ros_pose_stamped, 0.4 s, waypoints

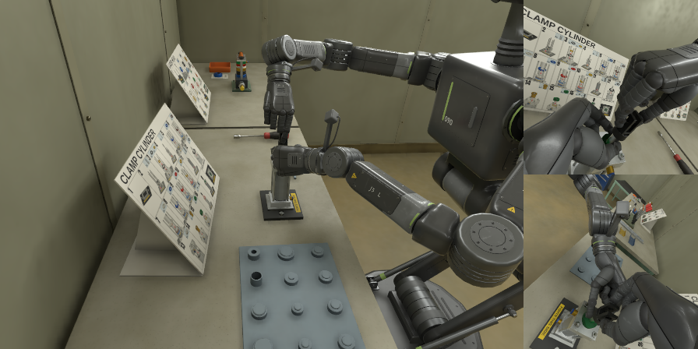R 545 -35 225, 3 1 -100, 4 100 1, 6, tips 14 31 124, 16 61 125, 6 44 64, -10 41 57, -22 41 52. L 544 -30 180, 0 -91 -42, -100 0 0, 2, tips 16 -34 124, 16 -58 125, 6 -45 63, -10 -43 56, -22 -42 51. Base. Camera 683 778 614, -9 -85 -53, -100 9 2
right_pose: {position: {x: 0.5450, y: -0.0346, z: 0.2251}, orientation: {x: 0.020, y: 1.000, z: 0.007, w: 0.014}}
right_gripper: {position: 0.0064}
right_thumb: {thumb_x: 0.0142, thumb_y: 0.0309, thumb_z: 0.1238}
right_index: {index_x: 0.0161, index_y: 0.0610, index_z: 0.1253}
right_middle: {middle_x: 0.0065, middle_y: 0.0436, middle_z: 0.0644}
right_ring: {ring_x: -0.0096, ring_y: 0.0410, ring_z: 0.0570}
right_little: {little_x: -0.0215, little_y: 0.0409, little_z: 0.0515}
left_pose: {position: {x: 0.5435, y: -0.0297, z: 0.1796}, orientation: {x: 0.596, y: -0.597, z: 0.379, w: 0.381}}
left_gripper: {position: 0.0021}
left_thumb: {thumb_x: 0.0158, thumb_y: -0.0344, thumb_z: 0.1236}
left_index: {index_x: 0.0163, index_y: -0.0583, index_z: 0.1253}
left_middle: {middle_x: 0.0065, middle_y: -0.0447, middle_z: 0.0625}
left_ring: {ring_x: -0.0101, ring_y: -0.0431, ring_z: 0.0557}
left_little: {little_x: -0.0220, little_y: -0.0420, little_z: 0.0506}
base: {forward: 0.0000, left: 0.0000, turn_left: 0.000}

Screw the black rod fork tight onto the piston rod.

right_pose: {position: {x: 0.5445, y: -0.0348, z: 0.2250}, orientation: {x: 0.383, y: 0.924, z: 0.016, w: 0.006}}
right_gripper: {position: 0.0000}
right_thumb: {thumb_x: 0.0171, thumb_y: 0.0408, thumb_z: 0.1211}
right_index: {index_x: 0.0174, index_y: 0.0506, index_z: 0.1222}
right_middle: {middle_x: 0.0065, middle_y: 0.0446, middle_z: 0.0627}
right_ring: {ring_x: -0.0102, ring_y: 0.0436, ring_z: 0.0554}
right_little: {little_x: -0.0215, little_y: 0.0418, little_z: 0.0507}
left_pose: {position: {x: 0.5433, y: -0.0292, z: 0.1807}, orientation: {x: 0.596, y: -0.596, z: 0.380, w: 0.381}}
left_gripper: {position: 0.0000}
left_thumb: {thumb_x: 0.0222, thumb_y: -0.0674, thumb_z: 0.1075}
left_index: {index_x: 0.0226, index_y: -0.0243, index_z: 0.1063}
left_middle: {middle_x: 0.0064, middle_y: -0.0447, middle_z: 0.0625}
left_ring: {ring_x: -0.0102, ring_y: -0.0433, ring_z: 0.0556}
left_little: {little_x: -0.0216, little_y: -0.0420, little_z: 0.0505}
base: {forward: -0.0002, left: 0.0001, turn_left: 0.000}
